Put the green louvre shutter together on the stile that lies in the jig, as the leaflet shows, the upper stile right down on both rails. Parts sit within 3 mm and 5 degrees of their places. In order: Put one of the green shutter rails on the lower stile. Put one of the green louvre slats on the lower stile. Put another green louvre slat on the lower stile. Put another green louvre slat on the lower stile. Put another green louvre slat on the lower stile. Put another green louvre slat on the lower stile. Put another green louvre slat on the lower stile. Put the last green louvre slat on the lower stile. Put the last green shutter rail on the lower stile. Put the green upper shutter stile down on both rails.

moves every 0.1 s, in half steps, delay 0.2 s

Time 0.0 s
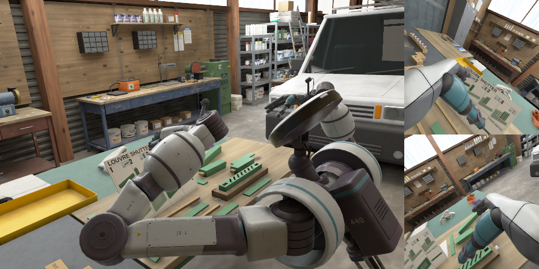C517 R583585610415552489486498599119t521486652i530630654m506630655e683663591 L464588518483552584598499520119t521513652i530370654m506370654e431616409

hold
R500494500 L500494500e499510515
R503482499e513478494 L503482499e499514527
R503468499e521462488 L503468499e503496520
R503458499e521450488 L501456498e506472506
R503448497e520440492 L503446499e505460504
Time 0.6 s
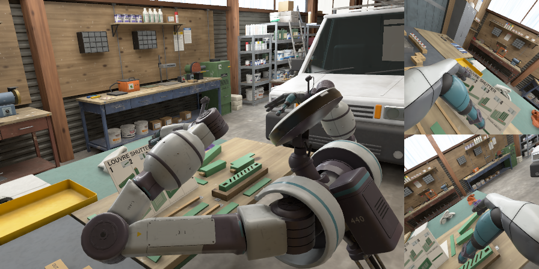C517 R583581610415552489486498599119t521486652i530630654m506630655e686658590 L464584518483552584598499520119t521513652i530370654m506370654e431617413

R501440498e521432495 L502440501e506456508
R500444500e517438495 L500444500e504458506
R499452502e513448494 L497454501e504462501
R499456502e510454495 L499458502e504464499
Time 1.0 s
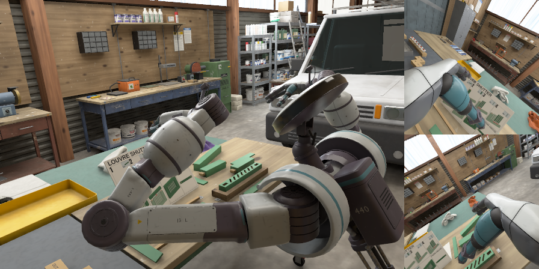C517 R584569610415552489486498599119t521486652i530630654m506630655e690644588 L465571518483552584598499520119t521513652i530370654m506370654e432607414

R500458500e508456494 L500458500502500501500e504464499
R500458500e508456494 L500456500e504464499
R497458501e508454494 L500458500e504464499
R497466501e507462492 L499466502e506466496
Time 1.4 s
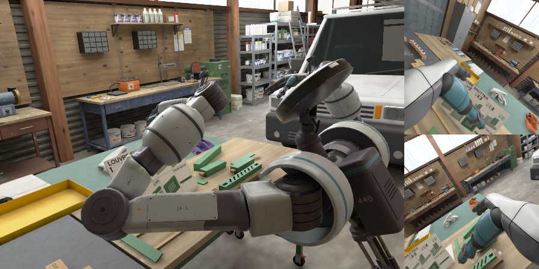C517 R584560610415552489486498599119t521486652i530630654m506630655e692633587 L464562518483551584598499520119t521513652i530370654m506370654e433599414

R497480501e505478493 L497482501498500499500e505478493
R499494502e504492495 L497496501
R499502502
hold
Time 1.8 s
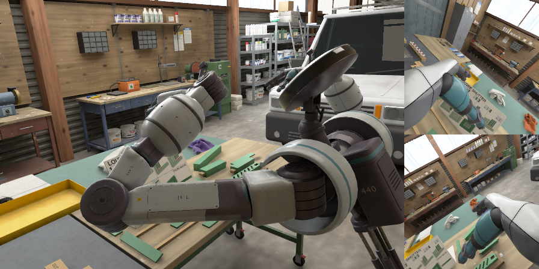C517 R583555610415552489486498599119t521486652i530630654m506630655e693627586 L464557518483552584598499520119t521513652i530370654m506370654e434594413

hold
hold
hold
L500500500 B498498502
B496494504
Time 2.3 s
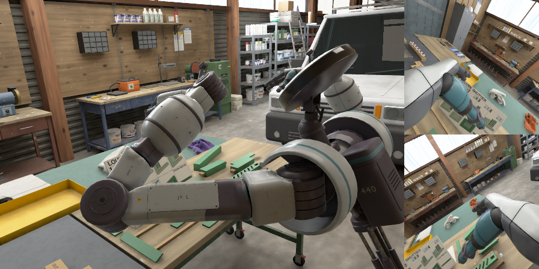C517 R583555610415552489486498599119t521486652i530630654m506630655e693627586 L464557518483552584598499520119t521513652i530370654m506370654e434594414

B494489507
B492486509
B489482511
B487479513
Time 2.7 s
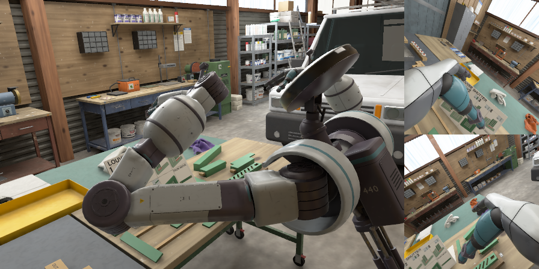C517 R584555611415552488485498599119t521486652i530630654m506630655e695627589 L466558517482552583598499522119t521513652i530370654m506370654e439595411

B485476516
B484473518
B482470520
B481467521
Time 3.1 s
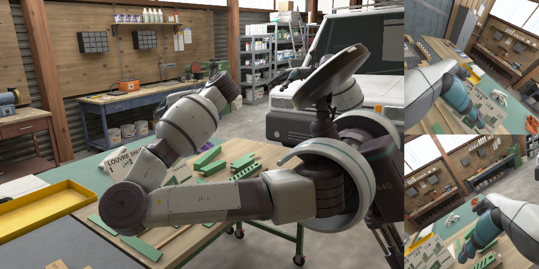C517 R587555613416552484480498598119t521486652i530630654m506630655e699627596 L474558514478552583597499526119t521513652i530370654m506370654e452595407

B479465522
B478464523
B478462524
B478461525
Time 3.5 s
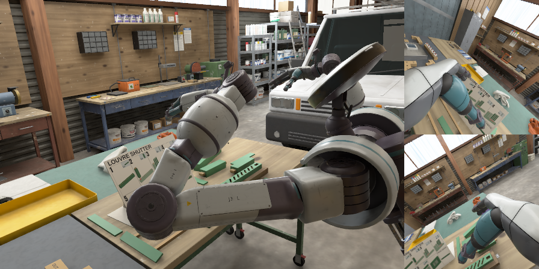C517 R592555617417552479474498597119t521486652i530630654m506630655e705627607 L485558511473552581595499532119t521513652i530370654m506370654e471595402

B477461525
B477461525
B477461525
B477462525
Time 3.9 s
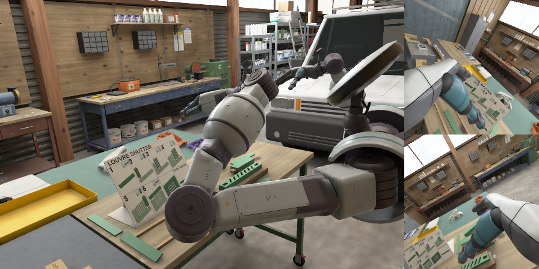C517 R598555621419552473467498594119t521486652i530630654m506630655e711627620 L499557508467552579592499539119t521513652i530370654m506370654e493595398

B478463524
B479464523
B480466522
B481468521
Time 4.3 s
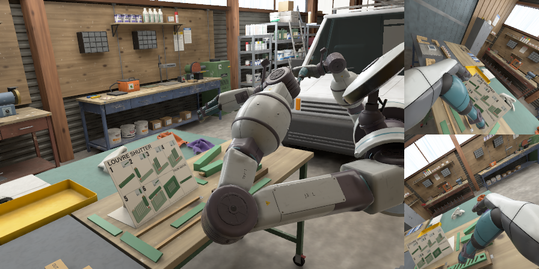C517 R603555626421552467460498592119t521486652i530630654m506630655e716627633 L513557505461552576589499546119t521513652i530370654m506370654e515595396

B482471519
B484474517
B486477515
B488480513
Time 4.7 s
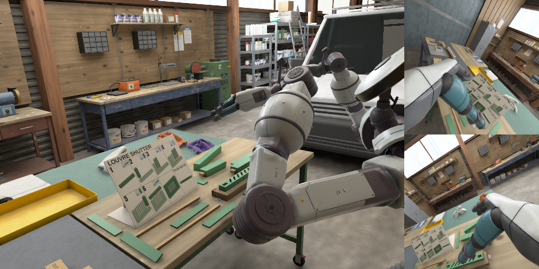C517 R607555630423552462455498589119t521486652i530630654m506630655e719627644 L524557504457552574586499551119t521513652i530370654m506370654e532595395

B490483511
B492487508
B495491506
B497495503
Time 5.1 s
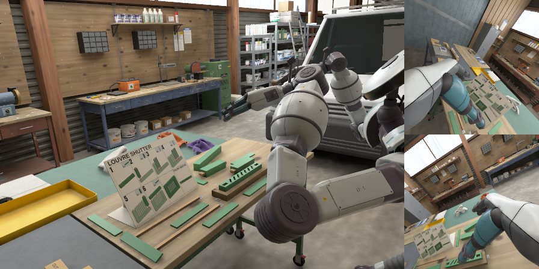C517 R609555633425552459451498587119t521486652i530630654m506630655e720627650 L531557504454552572584499554119t521513652i530370654m506370654e542594395

hold
hold
hold
hold
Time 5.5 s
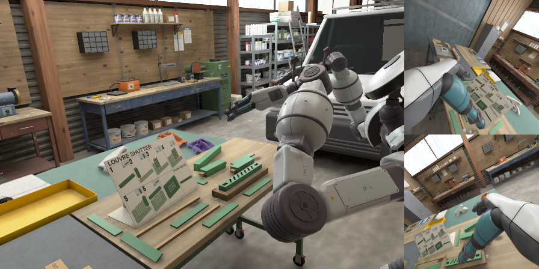C517 R609555633425552458451498587119t521486652i530630654m506630655e720627651 L533557504453552571583499555119t521513652i530370654m506370654e543594395

hold
R490510503501500498500t500501500i500499500m500499500
R477522505501498496500t500504501i500496501m500496500
R459540507504496495500t500507501i500493501m500492500
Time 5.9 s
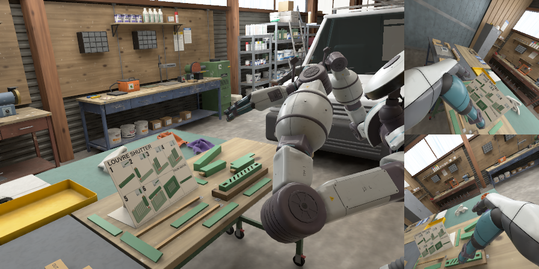C517 R609555633425552459451498587119t521486652i530629654m506630655e720627651 L532557504453552572583499555119t521513652i530370654m506370654e543594395

R444556510505494493500t500509501i500491501m500490500
R432568512505494491500t500510500i500490500m500489500
R430572513505494491500t500510500i500490500m500490500
R428574513505494491500t500511500i500490500m500490500
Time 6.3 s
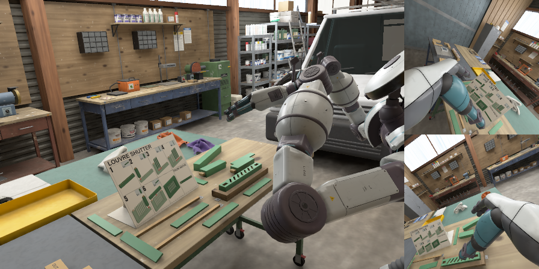C517 R599565635429557457447498585104t522496653i530619655m506620654e721627651 L532557504453552571583499555119t521513652i530370654m506370654e543594395

R426574512505494491500t500511500i500490500m500490500
R426574512507494492500t500511500i500490500m500489500
R427574515507496492500t500508500i500497500m500498500
R435564511505496493500t500499500i500501500m500499500
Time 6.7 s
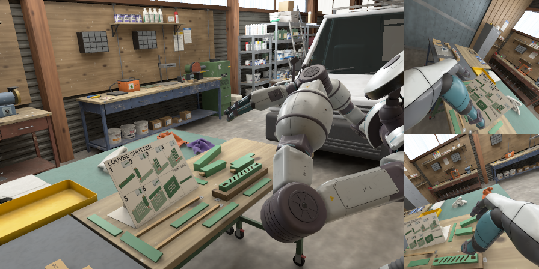C517 R584581638436564456443499582077t522509653i530606655m506607654e722621652 L532557504453552571583499555119t521513652i530370654m506370654e543594395

R444554510505496493500t500499500i500499500m500498500e495440513
R450550510506496496500t500506500i500495500
R456546510506498496500t501520498i500487499m500494499e472504507
R459542509503498497500t500501500i500499500m500499500e448548503
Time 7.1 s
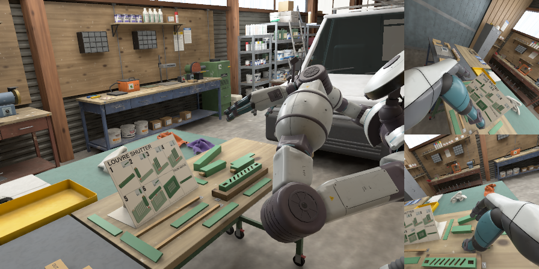C517 R570595640443569456439500580070t522513653i530603655m506603655e721608655 L532557504453552571583499555119t521513652i530370654m506370654e543594395

R456540506503498497500e442556501
R451546508504496495500e439552500
R438558508506494494500
R429570509507494492500
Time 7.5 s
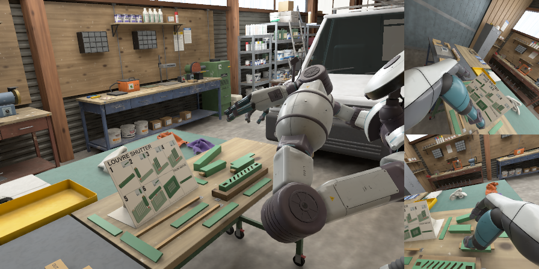C517 R561605642446572457438500578063t522517653i530600655m506601654e709619656 L532557504453552571583499555119t521513652i530370654m506370654e543594396

R424574511510494491500
R423574513510494491500
R424574511509494493500
R426574512509494493500
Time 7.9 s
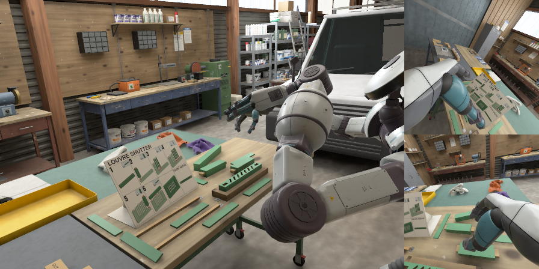C517 R546620645453578458433500575065t522515653i530601655m506601654e691630654 L532557504453552571583499555119t521513652i530370654m506370654e543594396

R426574512509496493500
R428574513509496493500
R430574511509496493500
R441572511508496494500
